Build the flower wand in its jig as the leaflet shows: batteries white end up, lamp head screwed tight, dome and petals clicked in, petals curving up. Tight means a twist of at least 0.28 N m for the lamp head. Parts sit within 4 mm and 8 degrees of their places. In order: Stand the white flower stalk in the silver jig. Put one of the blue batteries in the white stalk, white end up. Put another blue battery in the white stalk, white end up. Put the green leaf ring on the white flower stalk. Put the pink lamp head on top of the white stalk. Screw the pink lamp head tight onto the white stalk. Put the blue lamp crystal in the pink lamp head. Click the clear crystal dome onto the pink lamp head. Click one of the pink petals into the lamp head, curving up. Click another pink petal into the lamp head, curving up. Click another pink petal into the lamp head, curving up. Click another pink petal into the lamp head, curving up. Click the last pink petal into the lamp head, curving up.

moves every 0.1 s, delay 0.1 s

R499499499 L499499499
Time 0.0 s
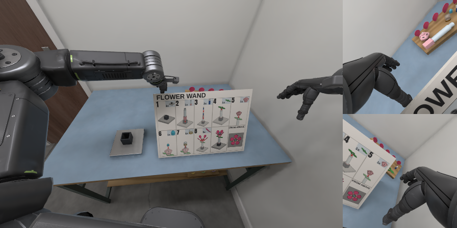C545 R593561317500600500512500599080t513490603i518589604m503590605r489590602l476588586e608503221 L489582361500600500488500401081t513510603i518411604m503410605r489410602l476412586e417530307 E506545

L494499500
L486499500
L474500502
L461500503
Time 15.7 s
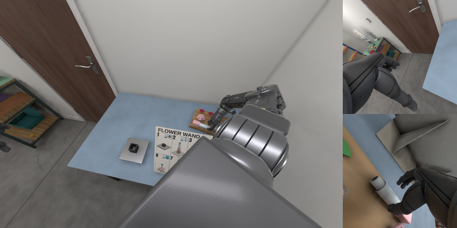C551 R565671357465592516458500409047t513509605i520569605m505569605r491534556l482533550e583576322 L371580290500600500569500428081t513510603i518411604m503410605r489410602l476412586e382532197 E456551

R493516502t500504500i500497500m500497500
R495512502501500499500t500506500i500495500m500495500
R496509501m500495500
R497506500t500505500i500495500m500495500
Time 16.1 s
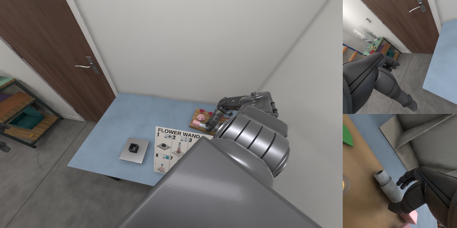C551 R563675358466592516459501409038t513514605i520565605m505565605r491534556l482533550e580582321 L371580290500600500569500428081t513510603i518411604m503410605r489410602l476412586e382532197 E456551

Rt500504500i500495500m500495500
Rt500504500i500495500m500495500
Rt500505500i500495500m500495500
Rt500505500i500495500m500495500
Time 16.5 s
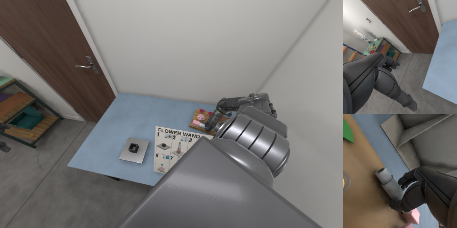C551 R563676358466593517459501409028t513519605i520559605m505559605r491534556l482533550e580583321 L371580290500600500569500428081t513510603i518411604m503410605r489410602l476412586e382532197 E456551

Rt500505500i500495500m500495500
Rt500500499i500495500m500500499
Rt500503499i500499500m500498499
R500498499t500512497i500497499m500495498r500500499l501500499
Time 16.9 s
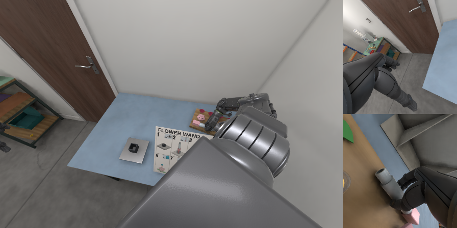C551 R563676358466593517459501409025t513519605i520555606m505558605r491534556l482533550e580583321 L371580290500600500569500428081t513510603i518411604m503410605r489410602l476412586e382532197 E456551

R500494499t501520495i499494498m500491497r500500497l501500498
R500488499t502523493i499490497m500489496
R500482498m499488496l501500498
R498478499502496499500t502520494i499490497r500500498l501500498
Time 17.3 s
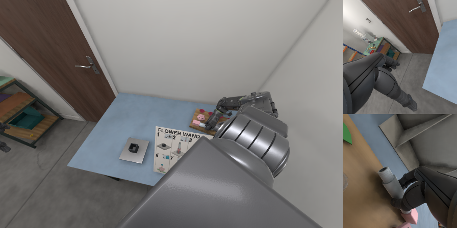C551 R563674358466593517459501409021t513523604i520555605m505558605r492534553l483533548e581579321 L371580290500600500569500428081t513510603i518411604m503410605r489410602l476412586e382532197 E456551

R495478500506490497500r500500498
R487482502512482494500r500500498l500500498
R478487504517475492500
R467491506523470493500r500500498l500500498
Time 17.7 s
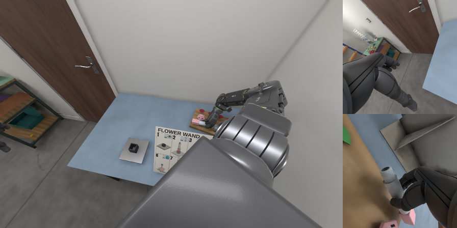C551 R560668359469592522475514404021t513522604i520555605m505557606r492534551l482533546e584569324 L371580290500600500569500428081t513510603i518411604m503410605r489410602l476412586e382532197 E456551

R459494507527468497500
R453495508530468502500
R449495508531469506500r500501498l500501499
R446494507531471510500
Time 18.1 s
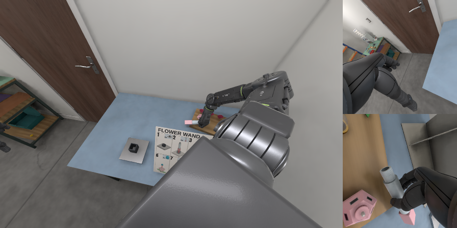C551 R545666363459583538511546412021t513522604i520555605m505557606r492534549l482533544e584563325 L371580290500600500569500428081t513510603i518411604m503410605r489410602l476412586e382532197 E456551

R445494506531472513500
R444493504531472515500
R444492503531473516500
R444491502531473517500
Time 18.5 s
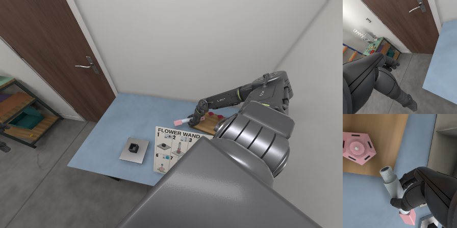C551 R525664366434559546527576441021t513522604i520555605m505557606r492535548l482534544e584564325 L371580290500600500569500428081t513510603i518411604m503410605r489410602l476412586e382532197 E456551

R443490500531474518500t501520494r500501499l500501499
R444489498531474518500
R444487496531474517500
R444486494531474515500
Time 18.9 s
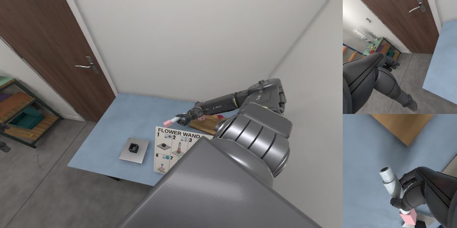C551 R505659366412528538522596480021t513522604i520555605m505557606r492535547l482535543e582572324 L371580290500600500569500428081t513510603i518411604m503410605r489410602l476412586e382532197 E456551

R443485492531474513500
R444484489531473510500
R445484486531472507500
R447483483531470503500
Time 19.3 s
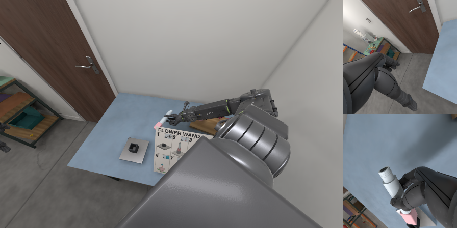C551 R485653362401506513509597521021t513522604i520555605m505557606r492535547l482535543e578581324 L371580290500600500569500428081t513510603i518411604m503410605r489410602l476412586e382532197 E456551

R449483481531469501500
R451483478531469499500
R454483476531468498500
R456483474531468498500
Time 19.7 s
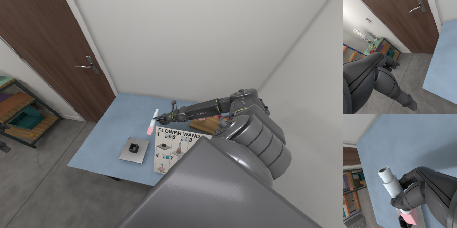C551 R470648356402507483497585552021t513522604i520555605m505557606r492535547l482535543e572583328 L371580290500600500569500428081t513510603i518411604m503410605r489410602l476412586e382531197 E456551

R458482473531468498500
R460482471531468500500
R462483469531468502500
R464483468531468505500
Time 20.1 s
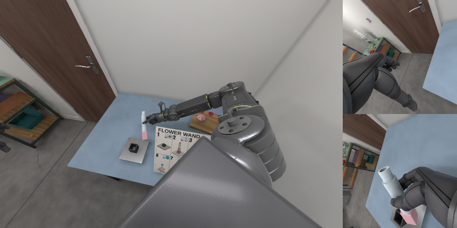C551 R454643345416522450470559575021t513522604i520555605m505557606r492535547l482535543e559579336 L371580290500600500569500428081t513510603i518411604m503410605r489410602l476412586e382531197 E456551

R466484467530467508500e458479520
R469485466527467512500e453477519
R473486466523467515500e451479516
R478488468517467516500e452484511
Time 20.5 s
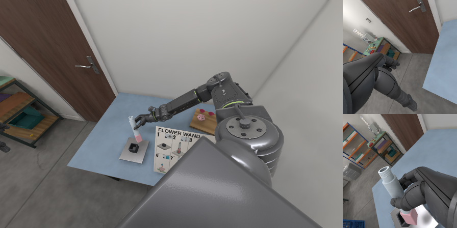C551 R444638333436533431436527572021t513522604i520555605m505557606r492535547l482535543e545572342 L371580290500600500569500428081t513510603i518411604m503410605r489410602l476412586e382531197 E456551

R483490470512468514500e455488507
R487493474509470512500
R491495479507473509500
R494497484505475507500
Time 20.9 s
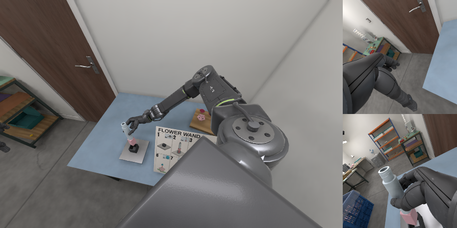C551 R439635324458535416412508547021t513522604i520555605m505557606r492536547l482535543e532569344 L372580290500600500569500428081t513510603i518411604m503410605r489410602l476412586e382531196 E456551

R496498488504477506500
R497501491503481504500
R498506494503486503500
R499510497502491502500
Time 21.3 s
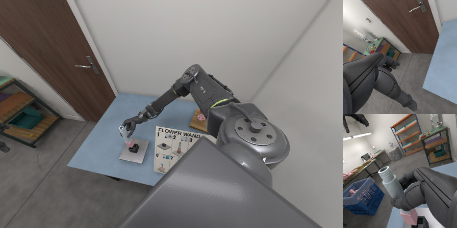C551 R438636321477537410403501525021t513522604i520555605m505557606r492535547l482535543e522568343 L372580290500600500569500428081t513510603i518411604m503410605r489410602l476412586e383531196 E456551

R501512498i498490496m501488495r499501499
R501509499
R501505499
R501502499
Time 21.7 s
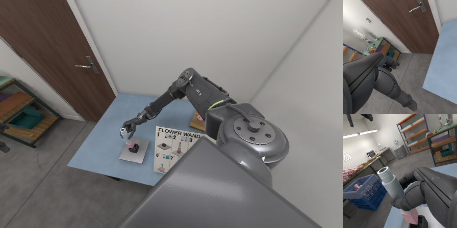C551 R438639320480537409402500521020t513522604i519554604m506557605r491536547l482535543e519571342 L372580290500600500569500428081t513510603i518411604m503410605r489410602l476412586e383531196 E456551

hold
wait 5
R502499500
hold
hold
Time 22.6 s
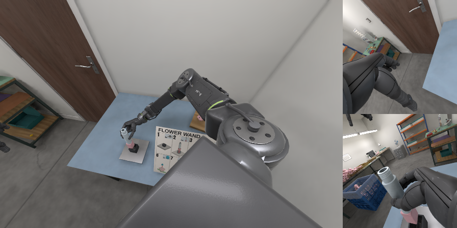C551 R439640320480537409402500521020t513522604i519554604m507556605r491536547l482535543e519571342 L372580290500600500569500428081t513510603i518411604m503410605r489410602l476412586e382531196 E456551

hold
R501502498502501500500
R502505497503501499500
R502507497505502498500
R503508497505502498500
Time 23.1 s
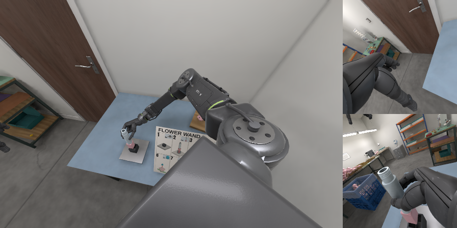C551 R439641320479540411403500522020t513522604i519554604m507556605r491536547l482535543e520571342 L372580290500600500569500428081t513510603i518411604m503410605r489410602l476412586e382531196 E456551

hold
hold
R501500499
hold
hold
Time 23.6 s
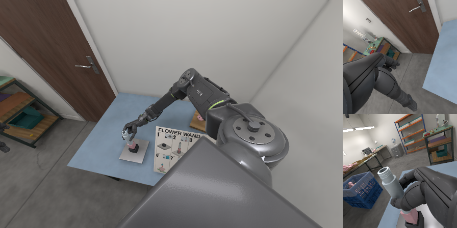C551 R439643320479543412403500524020t513522604i519554604m507556605r491536547l482535543e520571343 L372580290500600500569500428081t513510603i518411604m503410605r489410602l476412586e382531196 E456551

R501500499
R501501499t502520494i499491498m498489496
R501503499
R500504499
R500504499
R501504499
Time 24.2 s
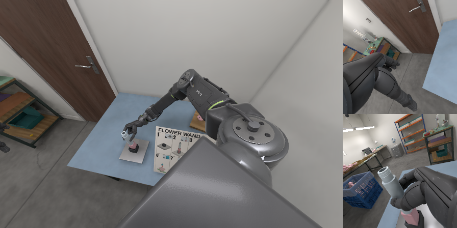C551 R439644320479543412403500524021t513522604i519555605m505557605r491536547l482535543e520572342 L372580290500600500569500428081t513510603i518411604m503410605r489410602l476412586e382531196 E456551

hold
hold
hold
hold
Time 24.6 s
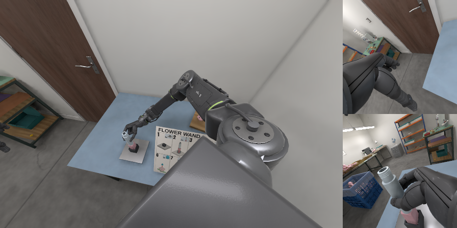C551 R439645320479543412403500524020t513523604i519555605m505557605r491536547l482535543e520573342 L372580290500600500569500428081t513510603i518411604m503410605r489410602l476412586e382531197 E456551

hold
hold
R501504499501501500500
R502509500501502500500
R502515500
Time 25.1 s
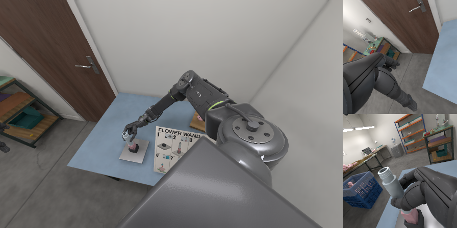C551 R439646320478543412403500524020t513523604i519554605m505557605r491536547l482535543e520574342 L372580290500600500569500428081t513510603i518411604m503410605r489410602l476412586e382531197 E456551

R501518500500501500500
R501518499
R501516499
R501511499
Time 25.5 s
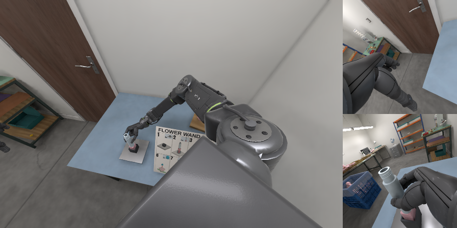C551 R439652320477543413403500525020t513523604i519554605m505557605r491536547l482535543e518579340 L372580290500600500569500428081t513510603i518411604m503410605r489410602l476412586e382531196 E456551

R501508499
R501504499
R501503500t502515496i500493498m500491497
R501501500t501505499i500498499m500497499
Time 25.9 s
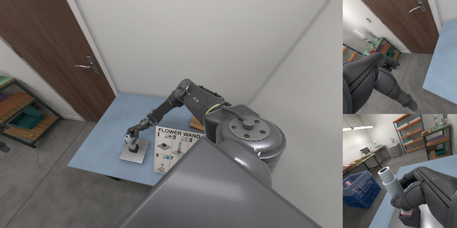C551 R439654320477543413403500525020t513523604i519554605m505557605r491536547l482535543e517581339 L372580290500600500569500428081t513510603i518411604m503410605r489410602l476412586e382531196 E456551

Rt500499500i500501500m500501500
R501499501t500499500i499501500
R502498502t500499500i499502500m500502500
R503496505t500498500i500502500m500502500
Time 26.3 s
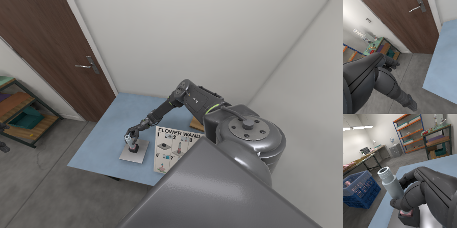C551 R439655320477543413403500525025t513520605i519556605m505559606r491536547l482535543e517581339 L372580290500600500569500428081t513510603i518411604m503410605r489410602l476412586e382531197 E456551

R504494509t500495500i500506500m500505500r500499501l500500501
R505492514t500488499i500511500m500510499l501498502
R505490518t500490500i500511500m500508500r500498505l500498504
R505490519t500495500i501506500r500499503l500499503
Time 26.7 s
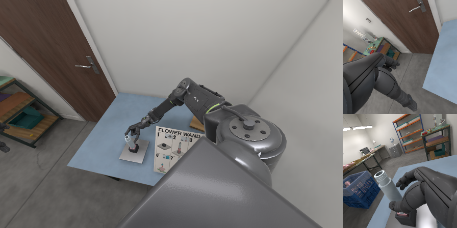C551 R441652324477543413403500525044t513511604i519567605m505568605r491535549l482533545e518579340 L372580290500600500569500428081t513510603i518411604m503410605r489410602l476412586e382531196 E456551

R505491517m500501500r501498503
R504493510r500500504l501500501
Rr500500504l501500501
Rl500500501
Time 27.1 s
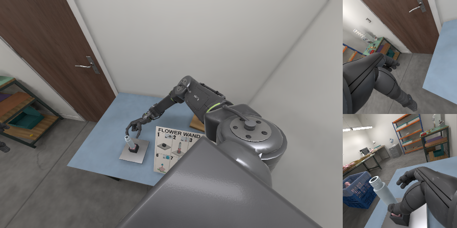C551 R442650329477543413403500525046t513510605i520569605m505569605r492534553l482533547e518578340 L372580290500600500569500428081t513510603i518411604m503410605r489410602l476412586e382531196 E456551

Rr500500502l500500501
Rl500500501
Rl500500501
R503501503501503500500t500505500i500495500m500495500l501500502
R507504510504508501500
R514507521508515502500t500505500i500495500m500495500
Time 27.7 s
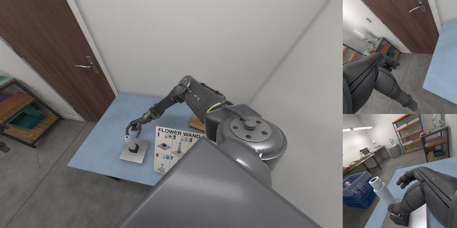C551 R442650329477544413403500526044t513511605i520568605m505568605r492534556l482533549e519577340 L372580290500600500569500428081t513510603i518411604m503410605r489410602l476412586e383531196 E456551

R522511532512523503500t500504500i500496500m500496500
R530514540515528502500t500501500i500499500m500499500
R536515544518530499500t500508499i499496500m500496499r500500499l500500499
R541515545520529495500t500501500i500499500m500499500l500499500
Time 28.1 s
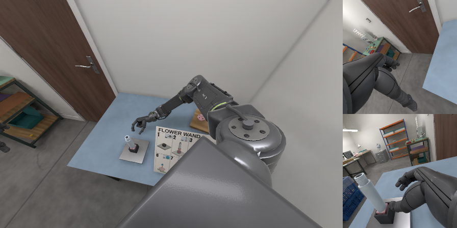C551 R449655341454554430414492550033t513516605i520562605m505562605r492534556l482533550e536579341 L372580290500600500569500428081t513510603i518411604m503410605r489410602l476412586e382531196 E456551

R544514543521526491500t500509498i500495499m500495499l500500499
R548513539520522488500t500498500i500501500m500500501r500500501l500500501
R552511536519518487500i500501500
R556509532517514487500t500496501
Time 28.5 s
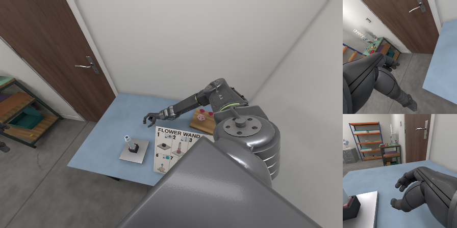C551 R463660356444573460431486571026t513521604i520559605m505559605r492534556l482533550e555581337 L371580290500600500569500428081t513510603i518411604m503410605r489410602l476412586e382531196 E456551

R558506528516511488500m500501500
R560504525515509489500r500500499
R560503522514507491500
R561502520513506491500
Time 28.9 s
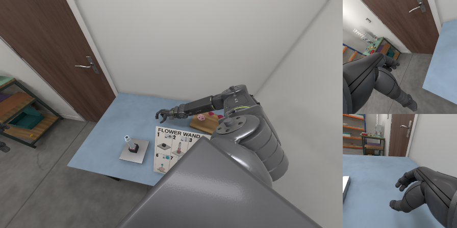C551 R483663367452585482439482577030t513518605i520561605m505560606r492534556l482533550e570583329 L371580290500600500569500428081t513510603i518411604m503410605r489410602l476412586e382531197 E456551

R561501518513506492500
R562500515512506491500
R563499513511505490500
R565498512509506488500
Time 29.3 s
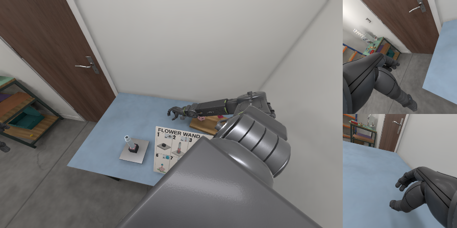C551 R504664373460592497442477578030t513518605i520561605m505561605r492534555l482533550e582582320 L371580290500600500569500428081t513510603i518411604m503410605r489410602l476412586e382531197 E456551

R566497510507506487500
R568496508505508486500e527494471
R570496506503510485500e525493471
R572495503501513484500e524495468
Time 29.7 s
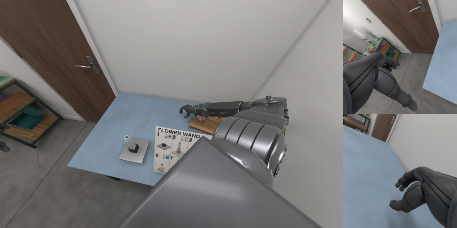C551 R526663377474596506444480580030t513518605i520561605m505561605r492534555l482533550e591579311 L371580290500600500569500428081t513510603i518411604m503410605r489410602l476412586e382531197 E456551

R574494500499516484500
R576493497498519486500
R577493493498523488500
R577493489497526491500e515516449
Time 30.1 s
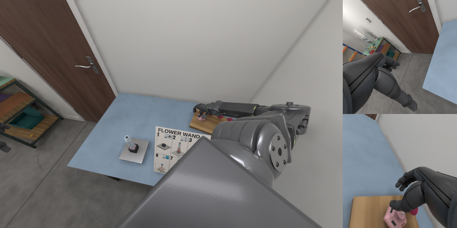C551 R552662377493599508456490589030t513518605i520561605m505561605r492534555l482533550e598578299 L371580290500600500569500428081t513510603i518411604m503410605r489410602l476412586e382532197 E456551

R576494485497530493500e511519447
R575496481498532496500e506520449
R573498478499534498500e502520452
R572500475499535500500e496526451
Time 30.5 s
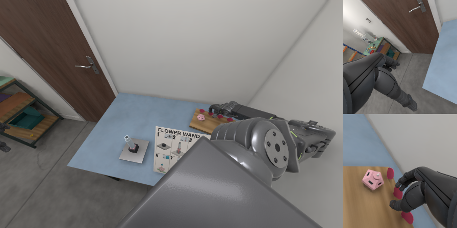C551 R574659373502600506483495598030t513518605i520561605m505561605r492534555l482533550e601582286 L371580290500600500569500428081t513510603i518411604m503410605r489410602l476412586e382532197 E456551

R571501472499536501500e491529453
R568502468499536502500e489526458
R566503464498536501500e490519464
R560504463498534502500e491514471
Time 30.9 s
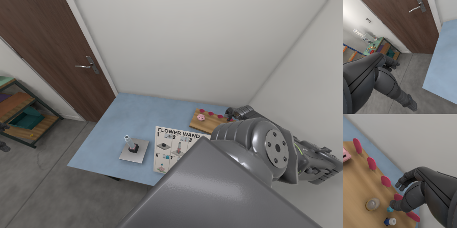C551 R598659365503600503523496597030t513518605i520561605m505561605r492534555l482533550e599589271 L371580290500600500569500428081t513510603i518411604m503410605r489410602l476412586e382531197 E456551

R552506464498531502500e492511477
R538510471498524502500e492510485
R523517481498516502500e492512494
R509518490e493511500
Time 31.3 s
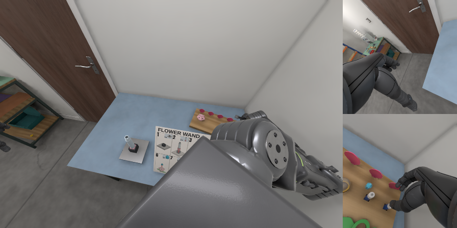C551 R617660353501600500556499583030t513518605i520561605m505561605r492534555l482533550e597592263 L371580290500600500569500428081t513510603i518411604m503410605r489410602l476412586e382532197 E456551

R502513496
hold
hold
hold
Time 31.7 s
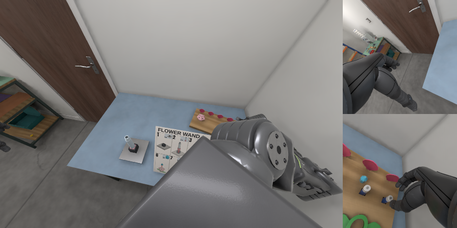C551 R619665351500600499561501579030t513518605i520561605m505561605r492534555l482533550e595595262 L371580290500600500569500428081t513510603i518411604m503410605r489410602l476412586e382531197 E456551

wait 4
R500500499
hold
hold
R500506498
R500513496501501499500
